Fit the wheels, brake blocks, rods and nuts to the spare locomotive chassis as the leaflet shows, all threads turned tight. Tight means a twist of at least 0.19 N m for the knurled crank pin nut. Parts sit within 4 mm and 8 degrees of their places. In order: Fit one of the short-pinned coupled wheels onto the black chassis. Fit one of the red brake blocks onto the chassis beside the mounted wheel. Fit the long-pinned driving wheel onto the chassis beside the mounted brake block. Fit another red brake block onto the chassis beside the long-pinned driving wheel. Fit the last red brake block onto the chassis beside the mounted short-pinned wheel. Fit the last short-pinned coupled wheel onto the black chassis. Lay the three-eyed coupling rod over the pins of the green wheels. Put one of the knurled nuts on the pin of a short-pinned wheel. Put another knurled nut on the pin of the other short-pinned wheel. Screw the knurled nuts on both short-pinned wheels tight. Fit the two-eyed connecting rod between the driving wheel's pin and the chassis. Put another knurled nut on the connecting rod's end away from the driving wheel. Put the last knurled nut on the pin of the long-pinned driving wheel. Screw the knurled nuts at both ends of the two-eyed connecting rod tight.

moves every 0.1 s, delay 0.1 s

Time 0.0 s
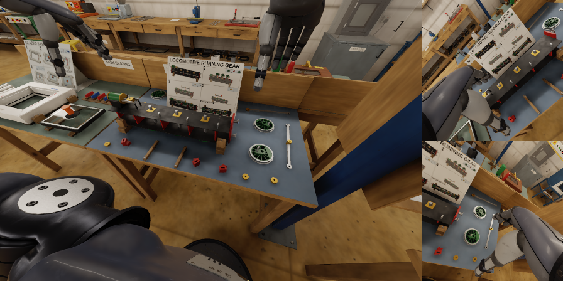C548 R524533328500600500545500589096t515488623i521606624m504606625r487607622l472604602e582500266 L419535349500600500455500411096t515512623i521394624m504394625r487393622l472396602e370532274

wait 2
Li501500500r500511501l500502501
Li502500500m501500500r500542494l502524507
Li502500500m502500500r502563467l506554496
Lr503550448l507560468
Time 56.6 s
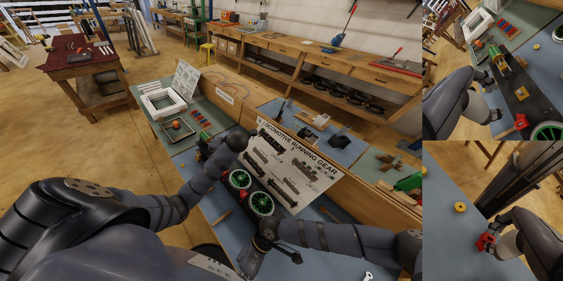C548 R534688256500600500438500421013t515533624i524560625m506560625r490543556l478542551e607595258 L508639356500600500554500416039t515480624i524427625m507426625r490460566l478461559e466631291

R505462509500487500500
R510454517499477500500e498468524
R514448524499468499500e492460532
R517447530500461499500
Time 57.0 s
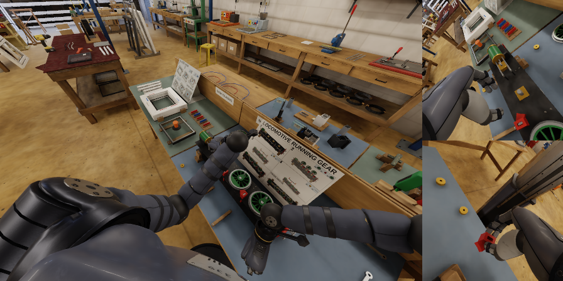C548 R537670261500600500460500408013t515533624i524560625m506560625r490543556l478542551e608585264 L507639356500600500554500416039t515480624i524427625m507426625r490460566l478461559e466631291

R522454536500455500500
R525464539499453500500
R527476540499456499500e481472522
R526486537499461499500e483478517
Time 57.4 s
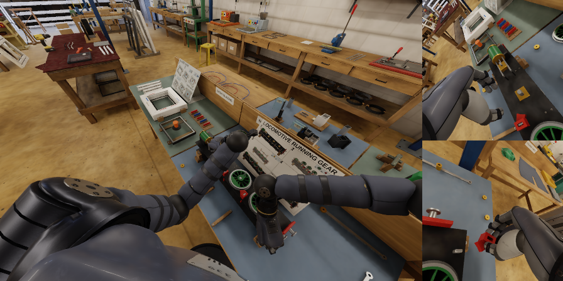C548 R547652277499600500525501403013t515533624i524560625m506560625r490543556l478542551e603569275 L508639356500600500554500416039t515480624i524427625m507426625r490460566l478461559e466631291

R518498527500473499500e489489510
R510506514500486499500e494498505
R505506505
hold
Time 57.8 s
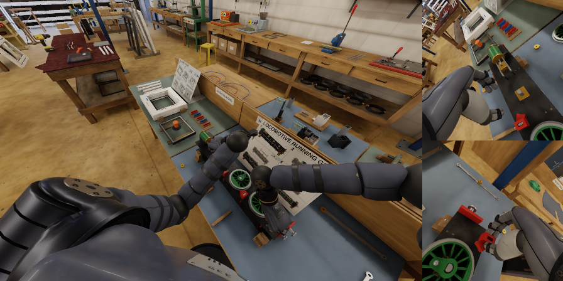C548 R554652287500600499556499417013t515533624i524560625m506560625r490543556l478542551e598563280 L508639356500600500554500416039t515480624i524427625m507426625r490460566l478461559e466631291

R500500500501499500500
hold
hold
R498501500500501500500
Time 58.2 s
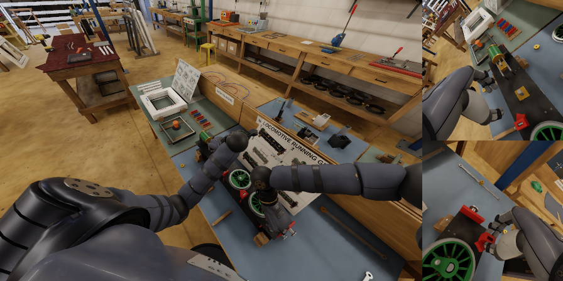C548 R554652287500600500557500418013t515533624i524560625m506560625r490543556l478542551e598563280 L508639356500600500554500416039t515480624i524427625m507426625r490460566l478461559e466631291

R498503500500502500500e501509498
R499505500e502515496
R500506499e502513496
R500506499
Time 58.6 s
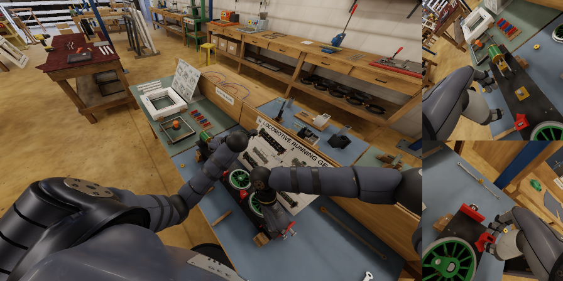C548 R554654287500600500556500417013t515533624i524560625m506560625r490543556l478542551e598567279 L508639356500600500554500416039t515480624i524427625m507426625r490460566l478461559e466631291

R500505500m499489495
hold
hold
hold
R500506500 L487494503500514500500
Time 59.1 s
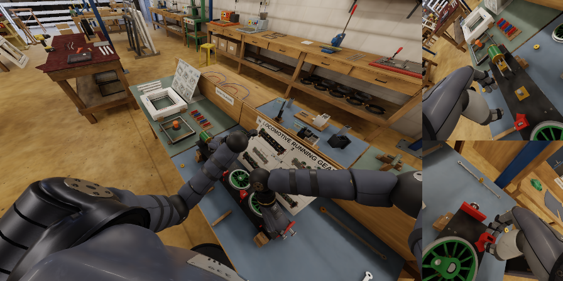C548 R554656287500600500556500417013t515533624i524560625m506560625r490543556l478542551e598569279 L508639356500600500554500416039t515480624i524427625m507426625r490460566l478461559e466631291

R500512500 L474488507500530500500
R498511500 L465484509500538500500e441502511
R498508500t502516495i499492497m500492496 L462482510500542499500e433496514
Rt501505499i500497499m500497499 L463482509500543499500e435491511
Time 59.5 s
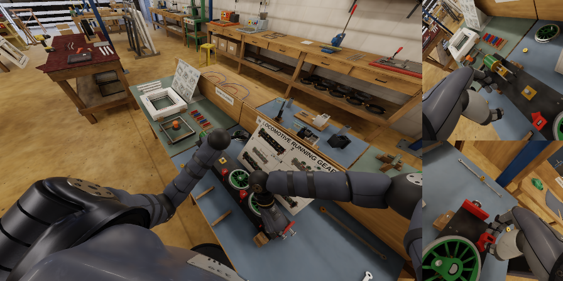C548 R553659287500600500556500417013t514533624i524560625m506560625r490543556l478542551e597572279 L498635358500600500519500402039t515480625i524427625m507426625r490460566l478461559e450632294

Rt500499500i500501500m500501500 L466483508500540500500
Rt500498500i499502500m500502500 L475487506500530500500
R500498500t500497500i499503500m500503500 L484491504500519499500
R500489500t500496500i500504500m500503500 L492496502500509499500
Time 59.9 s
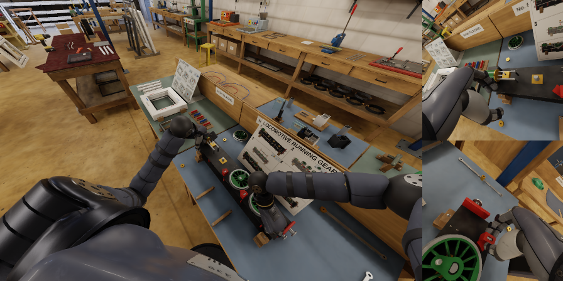C548 R554660287500600500556500417018t515531624i524563626m506563625r490543556l478542551e597572279 L483627362500600500460500408039t515480625i524427625m507426625r490460566l478461559e425627298

R500480496t500495500i500505500m500505500r500500503l501498503 L498499500500503500500
R500476481r500499504l500499503
R499476466r500498507l501498505
R497475458r500499504l500499503e512487492
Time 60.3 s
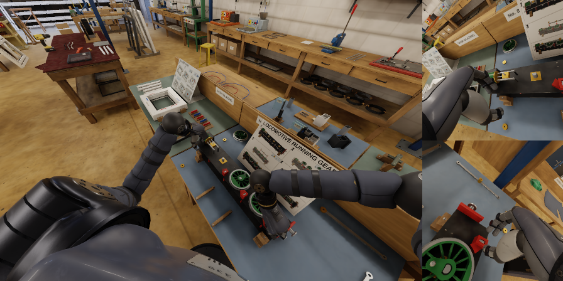C548 R553653283500600500556500417027t514526625i524568626m506568625r490542559l478541553e600568278 L482626362500600500455500411038t515480625i524427625m507426625r490460566l478461559e424626298

R497475456r500501503e511488492 L500500500
R498478462499501500500r500500502l500500502e508491493
R498483470r500500502
R499488479
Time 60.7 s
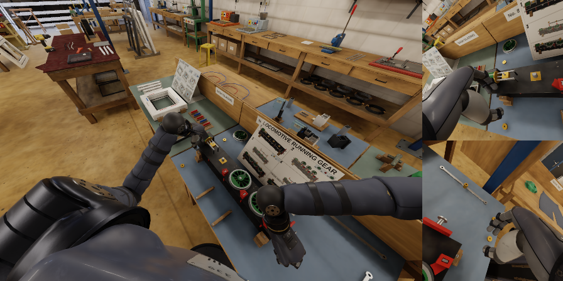C548 R552641264500600501555500417028t514525624i524568626m506568625r490541564l478539557e606562274 L482626362500600500455500411038t515480625i524427625m507426625r490460566l478461559e424626298

R499492486r500499501l501500502
R499496493r500499501
hold
Rr500500501
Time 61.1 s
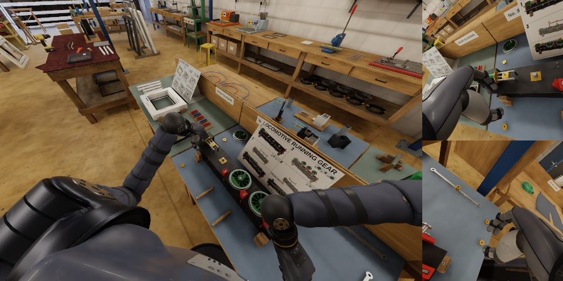C548 R552638258500600500555500417028t514525624i524568626m506568625r490541565l479539559e606562273 L482626362500600500455500411038t515480625i524427625m507426625r490460566l478461559e424626298

hold
hold
B500500505
B500500514
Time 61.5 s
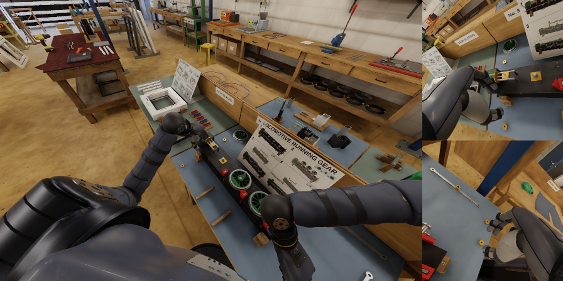C548 R552638258500600500555500417028t514525624i524568626m506568625r490540566l479539560e606562273 L482626362500600500455500411038t515480625i524427625m507426625r490460566l478461559e424626298

B500500526
L498500500 B500500536
B500500544
B500500552
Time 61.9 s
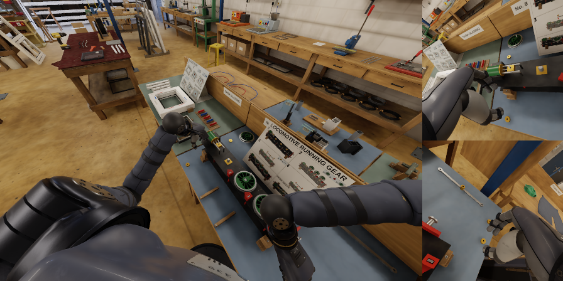C548 R552638259500600500555500417028t514525624i524568626m506568625r490541566l479539560e606562273 L482626362500600500455500411038t515480625i524427625m507426625r490460566l478461559e423626298

B500500559
R500500500500499500500 B500500566
L499500500 B500500571
B500500575
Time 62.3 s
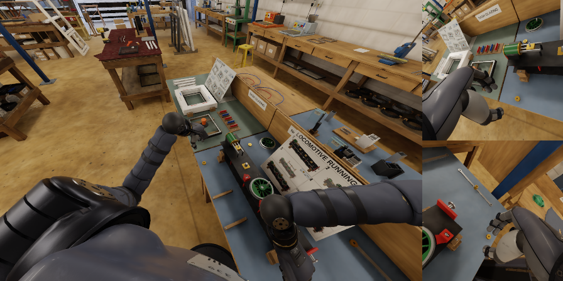C548 R552638259500600500556500417028t514525624i524568626m506568625r490541566l479539560e606562273 L482626362500600500455500411038t515480625i524427625m507426625r490460566l478461559e423626298

B500500577
L499500499 B500500578
B500500578
B500500577
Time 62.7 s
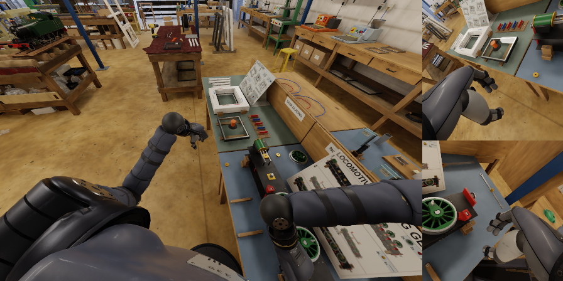C548 R552638259500600500556500417028t514525624i524568626m506568625r490541566l479539560e606562273 L481627362500600500455500411038t515480625i524427625m507426625r490460566l478461559e423626298

B500500574
B500500570
B500500565
B500500558
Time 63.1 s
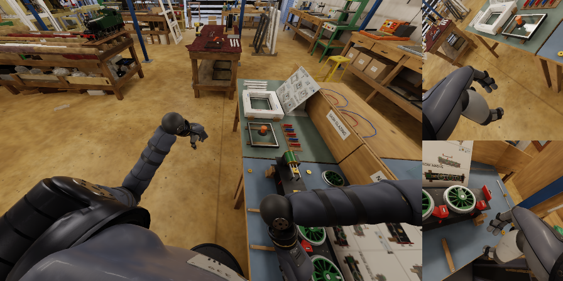C548 R552638259500600500556500417028t514525624i524568626m506568625r490541566l479539560e605562276 L481627362500600500455500411038t515480625i524427625m507426625r490460566l478461559e421626296

B500500550
L502499499 B500500542
B500500533
B500500523
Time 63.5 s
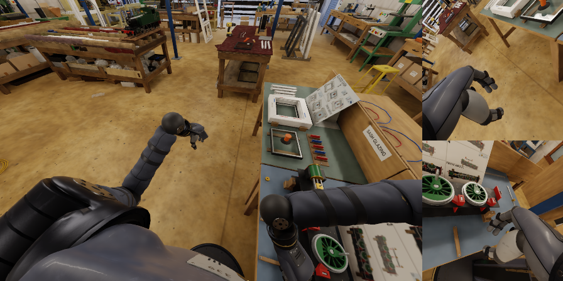C548 R552638259500600500556500417028t514525624i524568626m506568625r490541566l479539560e606562274 L482626362500600500455500411038t515480625i524427625m507426625r490460566l478461559e423626297

L501500500 B500500513
R501500499500501500500 L502500500 B502500504
B510500500
R501500500500500500500 B522500499
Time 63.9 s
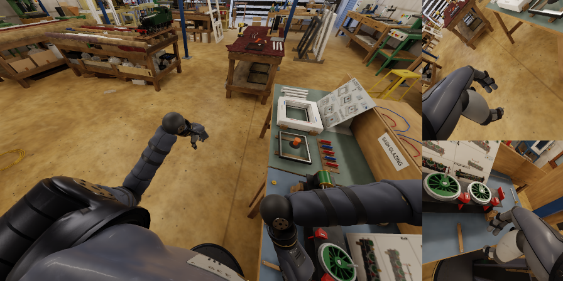C548 R552638259500600500555500417028t514525624i524568626m506568625r490541566l479539560e607562274 L482626362500600500455500411038t515480625i524427625m507426625r490460566l478461559e425626299

B535500500
L502503506 B546500500
B554500500
B559500500
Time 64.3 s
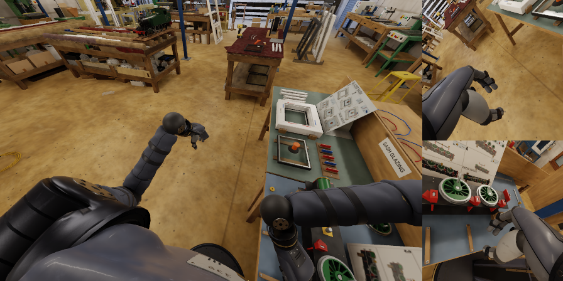C548 R552638259500600500555500417028t514525624i524568626m506568625r490541566l479539560e607562274 L482626363500600500455500411038t515480625i524427625m507426625r490460566l478461559e424626299

B562500500
B561500501
B557500501
B550500500
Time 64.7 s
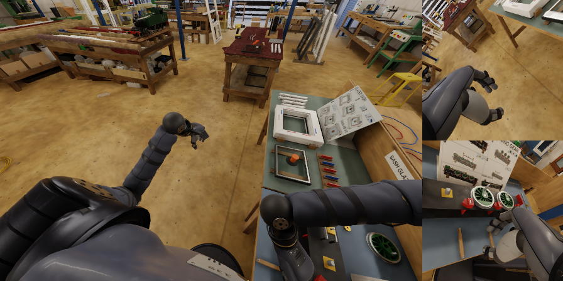C548 R552638258500600500556500417028t514525624i524568626m506568625r490541566l479539560e607562276 L482626362500600500455500411038t515480625i524427625m507426625r490460566l478461559e425626301

B541500500
B530500500
B517500500
hold
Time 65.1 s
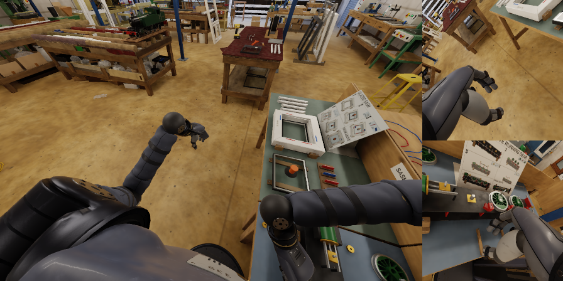C548 R551638258500600499555499417028t514525624i524568626m506568625r490541566l479539560e606562272 L482627362500600499455499411038t515480625i524427625m507426625r490460566l478461559e423626297

B500500495
B499500488
B500500480
B500500473
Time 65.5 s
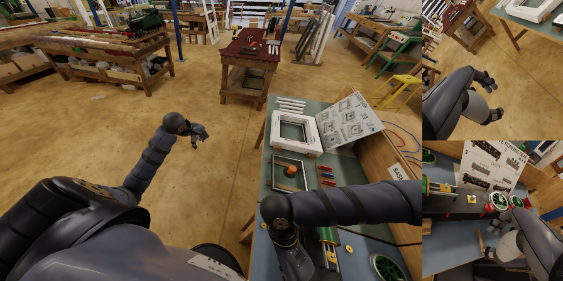C548 R552638259501600500555500417028t514525624i524568626m506568625r490541566l479539560e608562273 L482626362500600500455500411038t515480625i524427625m507426625r490460566l478461559e425626300

B500500466
L502500500 B500500459
B500500454
R500500498 B500500448
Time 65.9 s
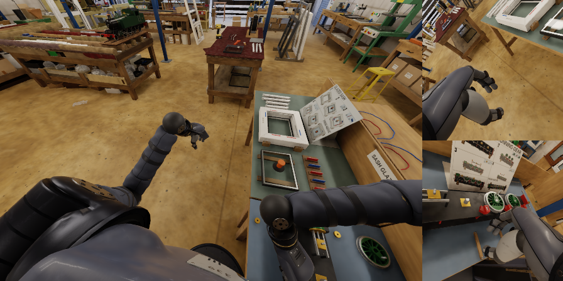C548 R552638258500600500556499417028t514525624i524568626m506568625r490541566l479539560e606562273 L482627362500600500455500411038t515480625i524427625m507426625r490460566l478461559e424626298

B500500443
R501500500 L501500500 B500500438
B500500433
B500500429
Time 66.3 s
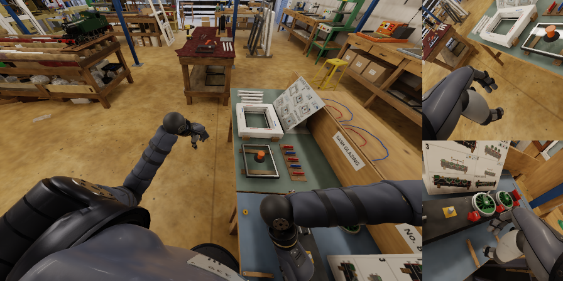C548 R552638258500600500555500417028t514525624i524568626m506568625r490541566l479539560e608562270 L482627362500600500455500411038t515480625i524427625m507426625r490460566l478461559e426626300

B500500426
B500500423
B500500421
B500500419
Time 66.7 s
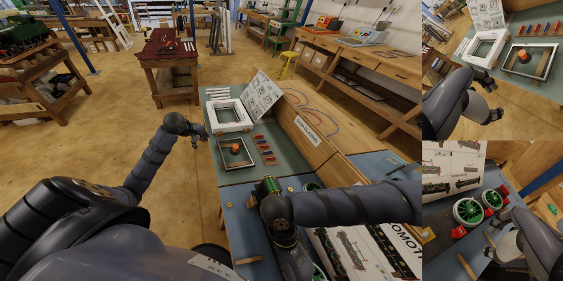C548 R552638258500600500555500417028t514525624i524568626m506568625r490541566l479539560e608562269 L482626362500600500455500411038t515480625i524427625m507426625r490460566l478461559e426626300

L501500500 B500500418
R500500499 B500500417
B500500418
B500500418
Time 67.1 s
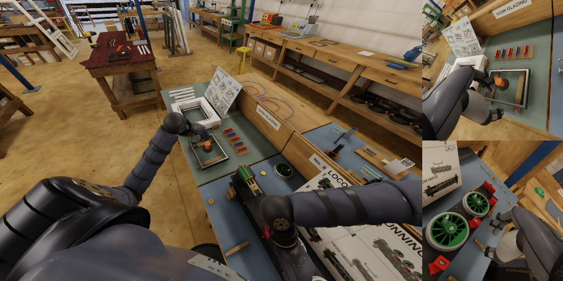C548 R552638258500600500555500417028t514525624i524568626m506568625r490541566l479539560e608562269 L483626362500600500455500411038t515480625i524427625m507426625r490460566l478461559e426626300

B500500420
B500500422
B500500425
B500500428
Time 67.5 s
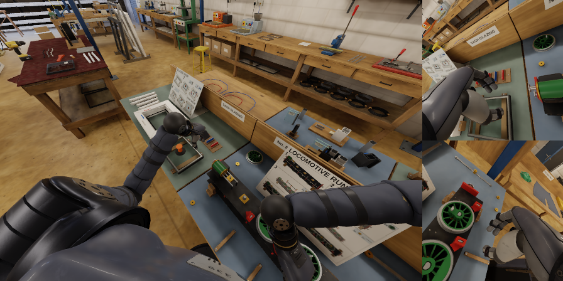C548 R552638258500600500555500417028t514525624i524568626m506568625r490541566l479539560e606562273 L483626362500600500455500411038t515480625i524427625m507426625r490460566l478461559e424626298

B500500432
L499500500 B500500436
B500500441
B500500446
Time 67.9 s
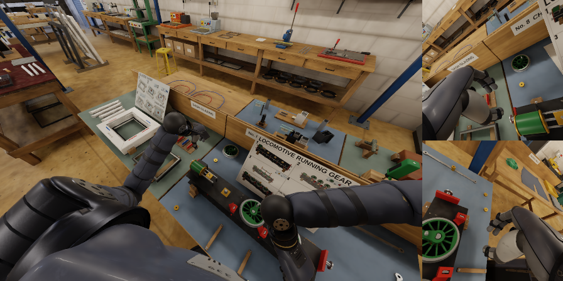C548 R552638258500600500555500417028t514525624i524568626m506568625r490541566l479539560e606562273 L483626362500600500455500411038t515480625i524427625m507426625r490460566l478461559e424626298

B500500452
L499500499 B500500458
B500500465
L499499500 B500500472
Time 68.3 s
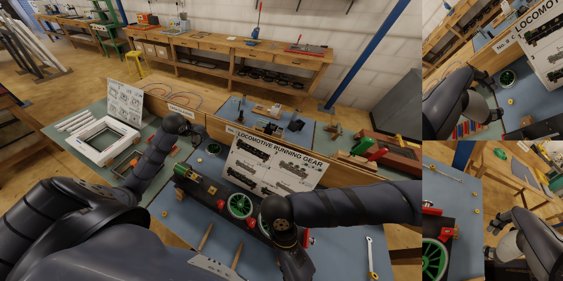C548 R552638258500600500555500417028t514525624i524568626m506568625r490541566l479539560e606562273 L482627362500600500455500411038t515480625i524427625m507426625r490460566l478461559e424626298

R499500501 B500500478
L499500500 B500500485
L498500500 B500500492
hold
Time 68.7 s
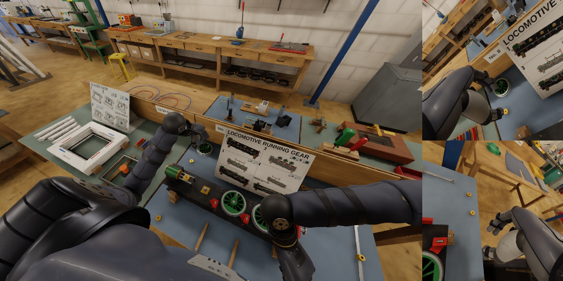C548 R552638258500600500555500417028t514525624i524568626m506568625r490541566l479539560e606562273 L482626362500600500455500411038t515480625i524427625m507426625r490460566l478461559e424626298

hold
hold
R500501500 L500501500
R500506500e500506500 L500506500e500506500
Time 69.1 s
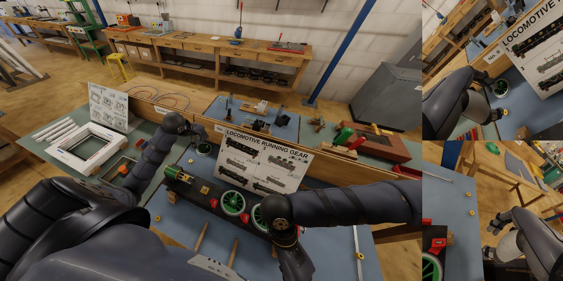C548 R552638258500600500555500417028t514525624i524568626m506568625r490541566l479539560e606562273 L482626362500600500455500411038t515480625i524427625m507426625r490460566l478461559e424626298

R500513500e500513500 L500513500e500513501
R500518500e500519500 L500518500e500519501
R500523500e500522500 L500523500e500521499
R500526500e500524500 L500526500e499522497
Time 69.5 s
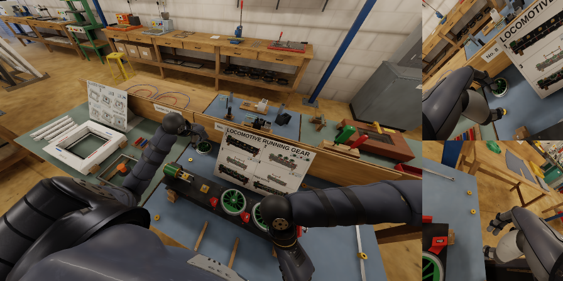C548 R552639259500600500555500417028t514525624i524568626m506568625r490541566l479539560e606562273 L482627362500600500455500411038t515480625i524427625m507426625r490460566l478461559e423626298

R500525500e500523500 L500525500e500522497
R500521500e500521500 L500521500e500521499
R500520499e501520500 L501519500e500520501
R500520499e501520499 L501519500e500520501
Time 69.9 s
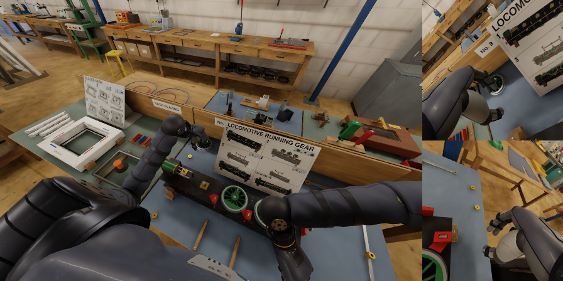C548 R552640259500600500555500417028t514525624i524568626m506568625r490541566l479539560e606563273 L482628362500600500455500411038t515480625i524427625m507426625r490460566l478461559e423627297

R500520500e501520500 L500520500e500520500
R500519500e500519500 L500520500e500520500
R500518500e500519500 L500519500e501520501
R500519500e501519500 L500519500e501520501
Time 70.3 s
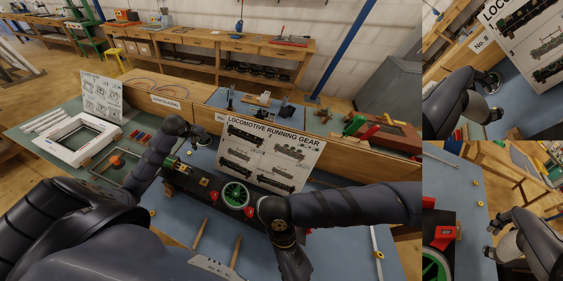C548 R552640258500600500555500417028t514525624i524568626m506568625r490541566l479539560e606564273 L482628362500600500455500411038t515480625i524427625m507426625r490460566l478461559e423628297

R500520500e500520500 L500519499e500520500
R500520500e500520500 L500519499e500520500
R500518500e501519500 L500518500e500520501
R500514500e501516499 L500514500e501519504
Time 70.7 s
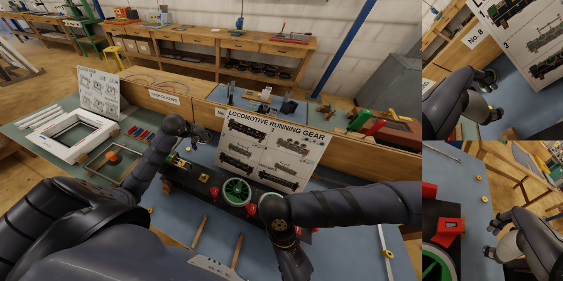C548 R552640258500600500555500417028t514525624i524568626m506568625r490541566l479539560e606563273 L482628362500600500455500411038t515480625i524427625m507426625r490460566l478461559e423627297

R500507500 L500507500e501512504
L500502500
hold
R500501499
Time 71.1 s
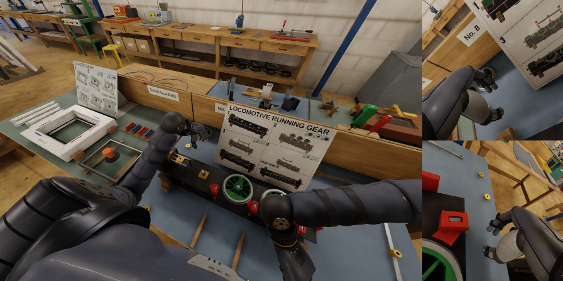C548 R552638258500600500556500417028t514525624i524568626m506568625r490541566l479539560e606562273 L482626362500600500455500411038t515480625i524427625m507426625r490460566l478461559e424626298

hold
hold
L493501514500509500500t500506500i500493500m499494500
L484500529500518500500
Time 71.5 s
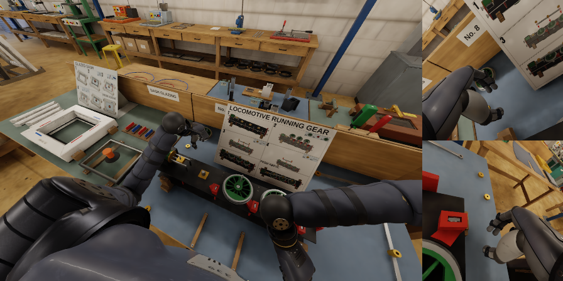C548 R552638258500600500555500417028t514525624i524568626m506568625r490541566l479539560e606562273 L482626363500600500453500412039t515480625i524427625m507426625r490460566l478461559e422625299

L476500543500526500500m500495500
L475500551500531500500
L489499554500533499500e503471541
L508498553501534499500e522471547
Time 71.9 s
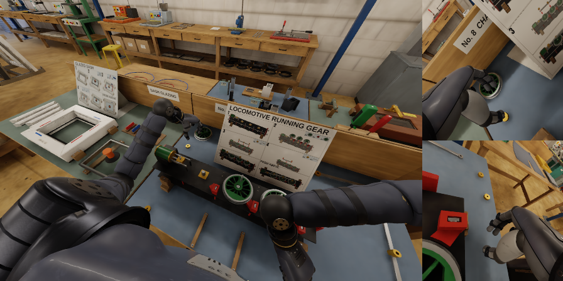C548 R552638258500600500555500417028t514525624i524568626m506568625r490541566l479539560e607562273 L473626379499600499426499433051t515486625i524420625m506420625r490460566l478461559e417617308

L522499547501532500500e534469547
L529500541501528500500
L528505533501523500500
L519516522501516500500
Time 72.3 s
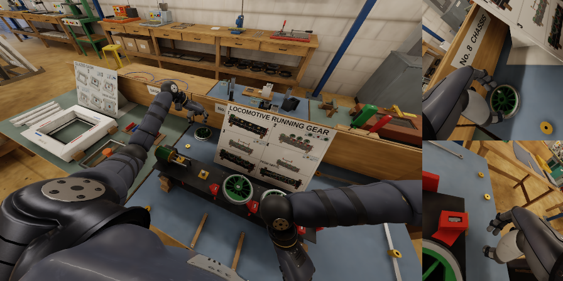C548 R552638258500600500556500417028t514525624i524568626m506568625r490541566l479539560e606562273 L480626400500600499403500475051t515486625i524420625m507420625r490460566l478461559e430603329

L511523512501510500500
L504521505
L502514501
L501508499
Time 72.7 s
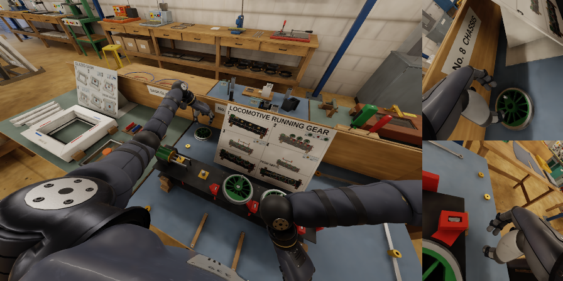C548 R552638258500600500556500417028t514525624i524568626m506568625r490541566l479539560e606562273 L486635407500600500400500492051t515486625i524420625m507420625r490460566l478461559e440597335

hold
hold
hold
hold
Le491494502
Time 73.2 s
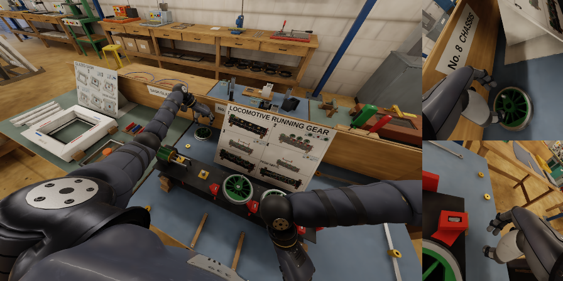C548 R552638258500600500555500417028t514525624i524568626m506568625r490541566l479539560e606562273 L486636407500600500400500491051t515486625i524420625m507420625r490460566l478461559e440598334

Le485490504
L499499500500500500500e485489504
R500500500 Le486488504
Le487487504
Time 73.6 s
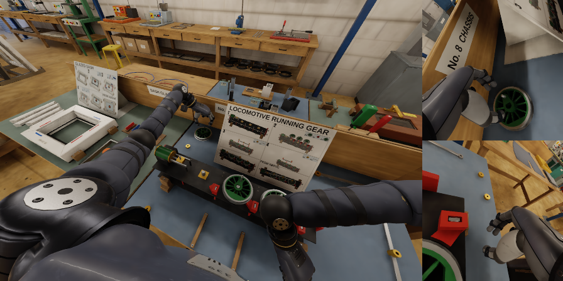C548 R552638258500600500555500417028t514525624i524568626m506568625r490541566l479539560e606562273 L486636407500600500400500492051t515486625i524420625m507420625r490460566l478461559e435594336

Le489488504
Le490487504
Le490486504
Le492488503
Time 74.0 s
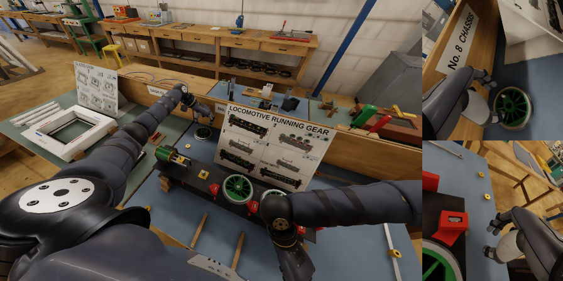C548 R552639258500600500555500417028t514525624i524568626m506568625r490541566l479539560e606562273 L486636407500600500400500492051t515486625i524420625m507420625r490460566l478461559e429587338

hold
L500500500
hold
hold
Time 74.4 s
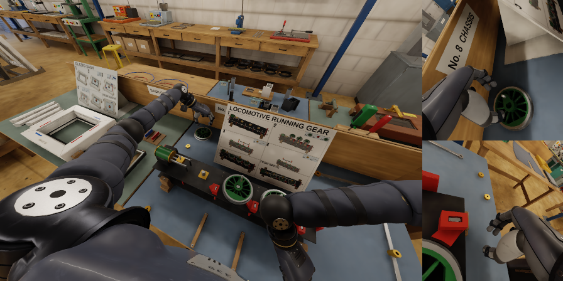C548 R552639258500600500555500417028t514525624i524568626m506568625r490541566l479539560e606562273 L486636407500600500400500491051t515486625i524420625m507420625r490460566l478461559e428586338

L500510499
L500520499
L500526499
L500526500
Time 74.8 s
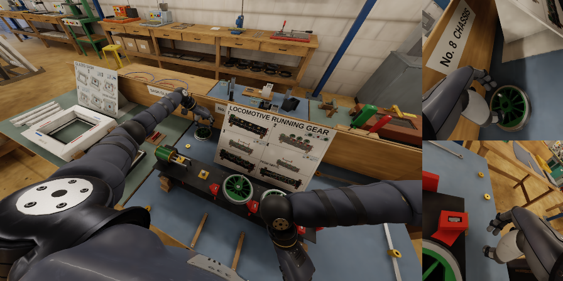C548 R552639258500600500555500417028t514525624i524568626m506568625r490541566l479539560e606562273 L486642407500600500400500492051t515486625i524420625m507420625r490460566l478461559e429587338

L500523500
L500518499
L500511499
L500505500
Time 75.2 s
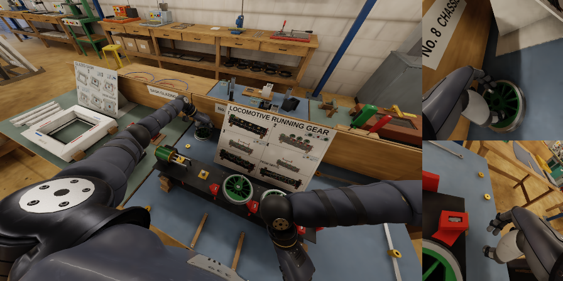C548 R552639259500600500555500417028t514525624i524568626m506568625r490541566l479539560e606562273 L486651407501600500400501491050t515486625i524421625m507420625r490460566l478461559e432591337

L500505500i500499501
hold
L499505500t500494500i500503501m500504500
Lt500487500i500511500m500512500
Li500512500m500512500
